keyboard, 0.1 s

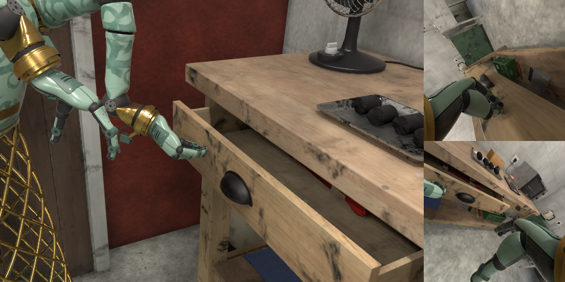R -178 289 562, 0 100 0, 96 0 -29, 81, tips 13 -10 103, 18 89 104, 3 90 105. L -3 409 780, 85 37 38, -35 -15 92, 0, tips 12 -33 105, 18 -40 105, 4 -40 104. Camera 468, 2 44 90, 100 -5 0

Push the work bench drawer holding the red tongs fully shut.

L> d16 w9 i2 l3 index 0 1 -1
